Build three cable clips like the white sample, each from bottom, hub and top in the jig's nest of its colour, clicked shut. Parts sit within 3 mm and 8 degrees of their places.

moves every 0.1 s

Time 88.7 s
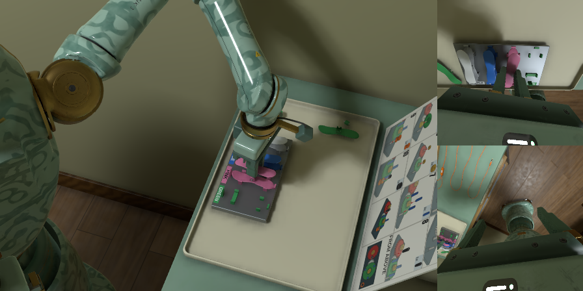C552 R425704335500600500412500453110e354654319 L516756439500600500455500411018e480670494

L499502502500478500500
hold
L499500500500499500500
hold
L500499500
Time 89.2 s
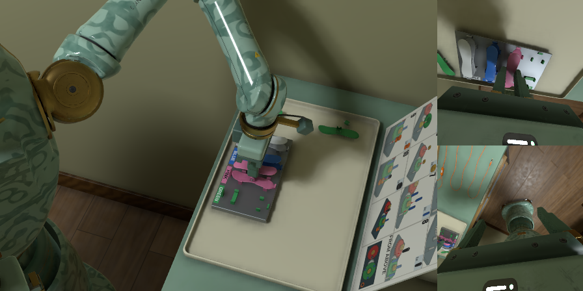C552 R424704335500600500412500453110e354654319 L515757440500600500468500405018e480668493

L500500499499500501500
L499502498493500502500
L498504497487500504500
L498504498487500504500
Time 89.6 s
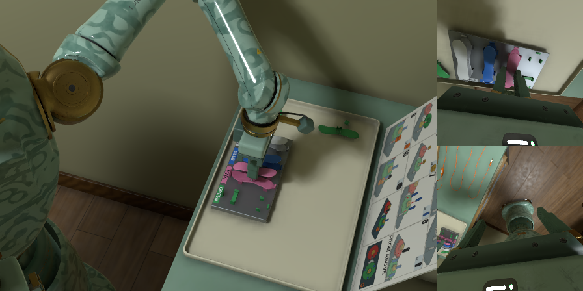C552 R424704335500600500412500453110e354654319 L515758439496600491468490406018e478670495

L499504498490500503500
L499502497
L499501497
L499501498506500498500
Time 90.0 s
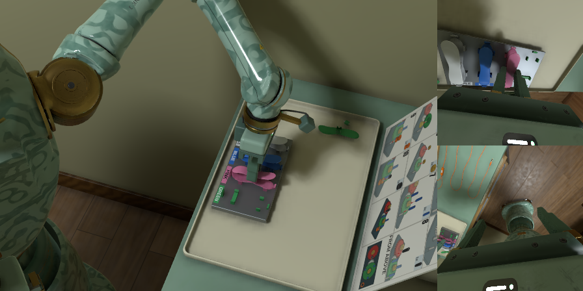C552 R424704335500600500412500453110e354654319 L515759438493598482468481407018e477672497

L499502500511500496500
L499502500513500496500
L499502500512500497500
L500501501508500498500
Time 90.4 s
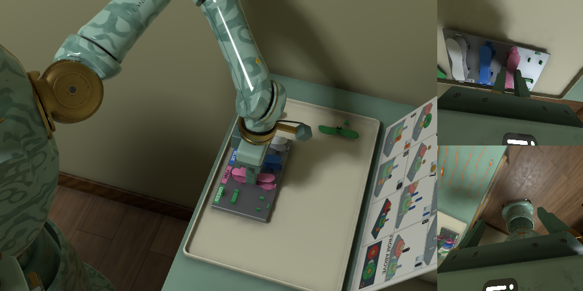C552 R424704335500600500412500453110e354654319 L515760438499600499468499405018e482669492

hold
hold
hold
hold
L499502500e499503503
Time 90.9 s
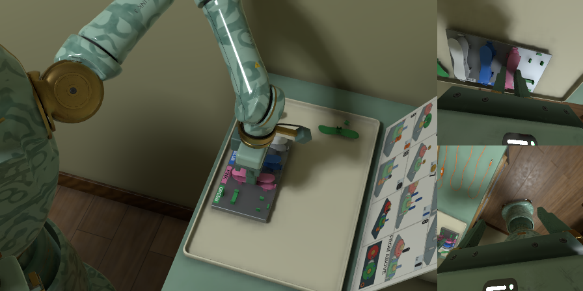C552 R424704335500600500412500453110e354654319 L515760438500600502468501405018e483669491

L499504500
L499506500
L499508500
L500510500
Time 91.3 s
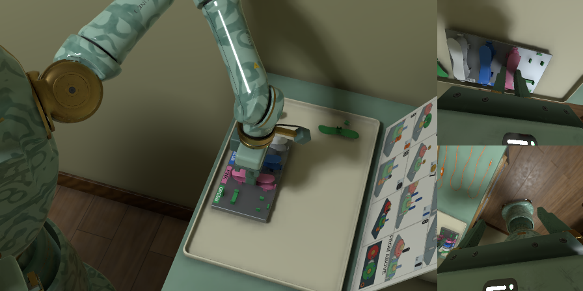C552 R424704335500600500412500453110e354654319 L515761438500600502468502405018e483670491

L500511501
hold
hold
hold
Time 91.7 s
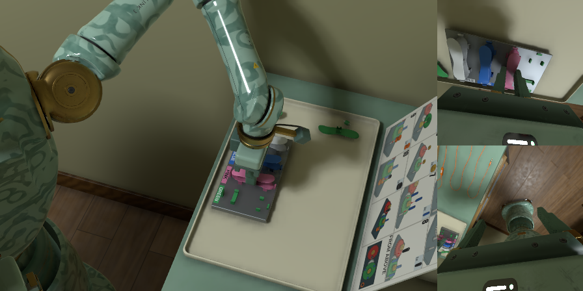C552 R424704335500600500412500453110e354654319 L515761438500600502468502405018e483670491

hold
hold
L500504500
L500500500
L500497500
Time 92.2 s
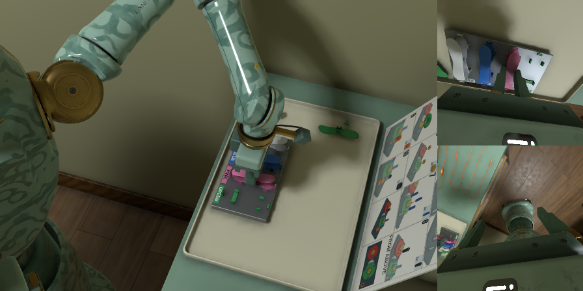C552 R424704335500600500412500453110e354654319 L515761438500600502468502405018e483670491

L500495500
L499495500
hold
hold
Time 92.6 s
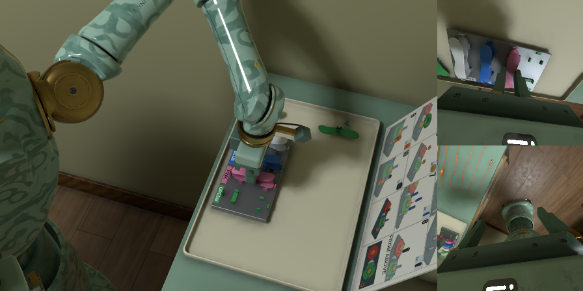C552 R425704335500600500412500453110e354654319 L514760438500600502468501405018e482669491

hold
L500501501
L500503501
L500503500
L500502500
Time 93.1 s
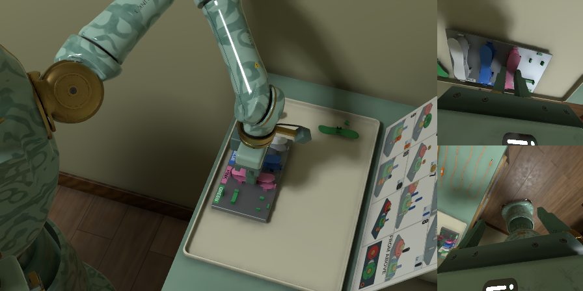C552 R424704335500600500412500453110e354654319 L515761438500600502468501405018e483669491

hold
hold
hold
L499500500500500500510
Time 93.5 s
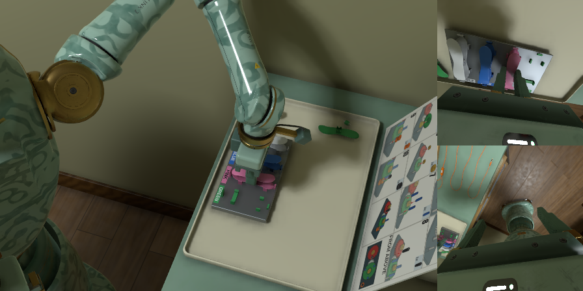C552 R424704335500600500412500453110e354654319 L515761438500600502468501405019e483669491

hold
hold
L500499500
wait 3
L500492501
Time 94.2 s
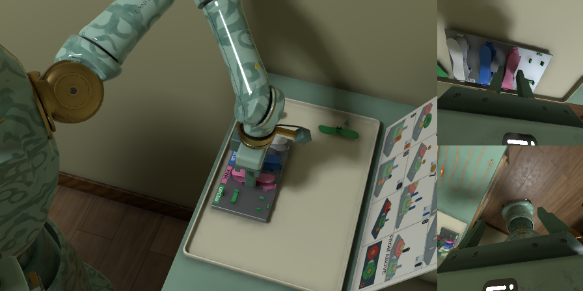C552 R424704335500600500412500453110e354654319 L515761438500600502468501405028e483669491

L501484502500500500497
L510483509500499500500e492497505
L522487517e493501507
L535493527499498500500e497504505
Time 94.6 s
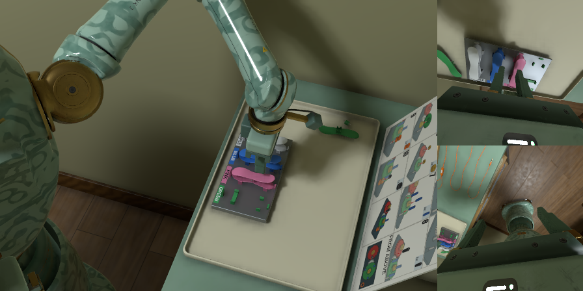C552 R424704335500600500412500453110e354654319 L521754443499600501469501405025e480668493

L543497534e501507502
L548499537500498499500e506511500
L549500538500498499500e510514498
L550500538500498499500e514516495
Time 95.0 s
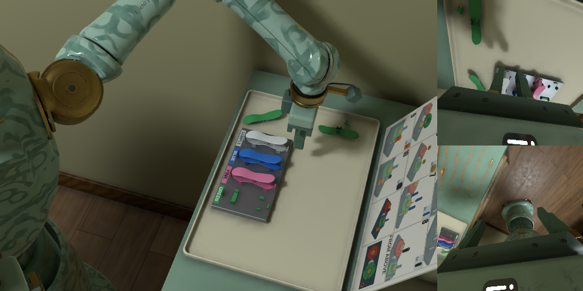C552 R424704335500600500412500453110e354654319 L541754458499600500472500404025e482672493

L549502539e518518491
L546507536500498499500e520521489
L540513530
L526517521
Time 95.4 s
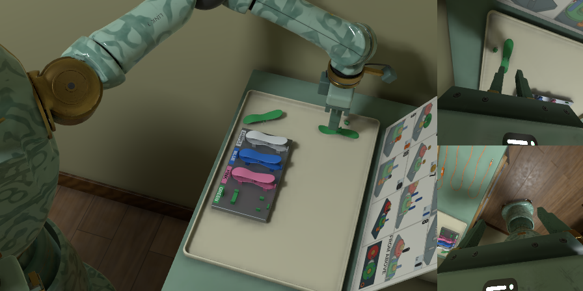C552 R425704335500600500412500453110e354654319 L559758472499600499474499404025e490681488

L514518511501499499500
L506512504
L501504501500499499500
hold
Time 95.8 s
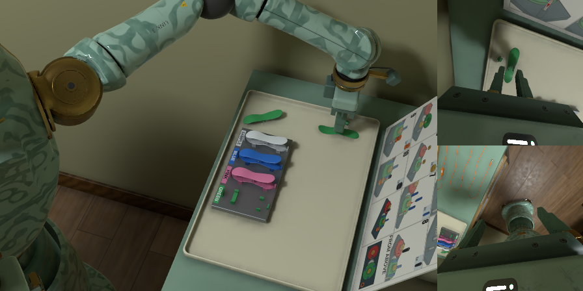C552 R425704335500600500412500453110e354654319 L561762473500600499475499403025e493685486

hold
L499507499
L499514499
L499514499
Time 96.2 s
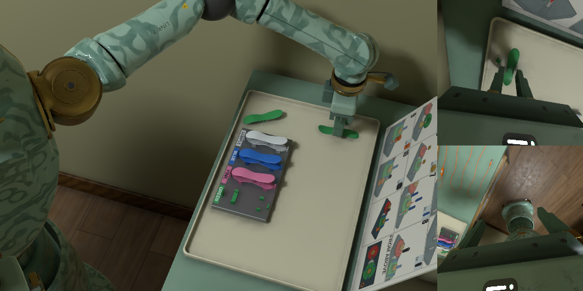C552 R425704335500600500412500453110e354654319 L561766473500600499475499403025e494685485

L499510500
L499505500
hold
hold
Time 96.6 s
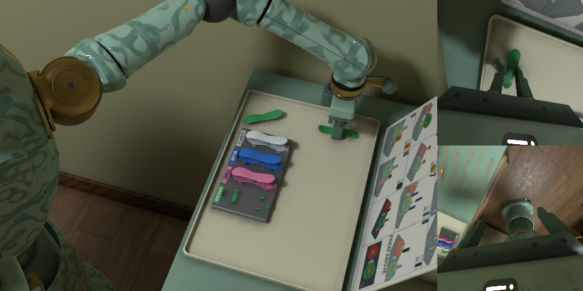C552 R425704335500600500412500453110e354654319 L561768473500600499475499403025e494686485

L500499500500500500492
hold
hold
L500500500500500500496
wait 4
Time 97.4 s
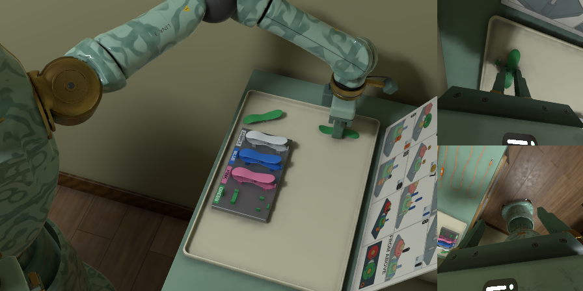C552 R424704335500600500412500453110e354654319 L561768473500600499475500403019e494686485

L499491501
L498481500
L494471496
L488468490
